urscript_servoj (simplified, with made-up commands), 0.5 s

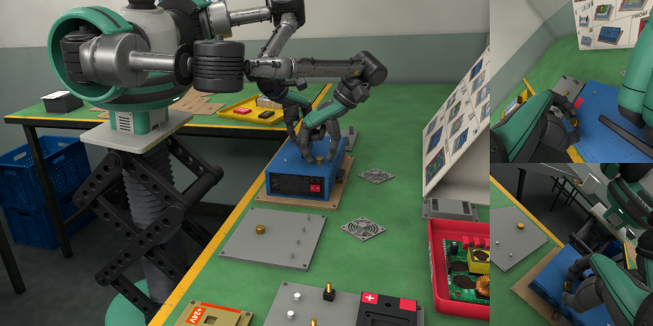R joints 94 6 -100 52 116 -110 -141, 486 -40 90, 0 0 -100, -99 -16 0, 27, tips 15 26 125, 24 67 126, 6 68 125, -10 40 66, -22 39 59. L joints 105 25 -110 117 73 -107 157, 402 95 88, 0 1 -100, -43 -90 -1, 27, tips 15 -26 124, 23 -68 125, 6 -68 125, -10 -40 66, -22 -39 60. Torso joints 240. Base. Camera 681 -938 492, -36 84 -41, 93 36 -8
right: servoj([1.6492, 0.1009, -1.7394, 0.9054, 2.0317, -1.9153, -2.4598])
right: rq_move(183)
right: set_thumb([0.015, 0.026, 0.125])
right: set_index([0.024, 0.067, 0.126])
right: set_middle([0.006, 0.068, 0.125])
right: set_ring([-0.010, 0.040, 0.066])
right: set_little([-0.022, 0.039, 0.059])
left: servoj([1.8265, 0.4321, -1.9148, 2.0507, 1.2805, -1.8663, 2.7314])
left: rq_move(184)
left: set_thumb([0.015, -0.026, 0.124])
left: set_index([0.023, -0.068, 0.125])
left: set_middle([0.006, -0.068, 0.125])
left: set_ring([-0.010, -0.040, 0.066])
left: set_little([-0.022, -0.039, 0.060])
set_torso([0.240])
set_base([0.000, 0.000, 0.0000])

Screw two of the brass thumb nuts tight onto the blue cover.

right: servoj([1.6473, 0.0986, -1.7411, 0.8954, 2.0315, -1.9138, -2.4558])
right: rq_move(218)
right: set_thumb([0.015, 0.032, 0.125])
right: set_index([0.024, 0.059, 0.126])
right: set_middle([0.006, 0.062, 0.125])
right: set_ring([-0.010, 0.040, 0.065])
right: set_little([-0.021, 0.039, 0.059])
left: servoj([1.8572, 0.4231, -1.9508, 2.0522, 1.2960, -1.8316, 2.7324])
left: rq_move(208)
left: set_thumb([0.015, -0.030, 0.124])
left: set_index([0.023, -0.063, 0.125])
left: set_middle([0.006, -0.061, 0.125])
left: set_ring([-0.010, -0.040, 0.065])
left: set_little([-0.021, -0.039, 0.059])
set_torso([0.241])
set_base([0.000, 0.000, 0.0001])
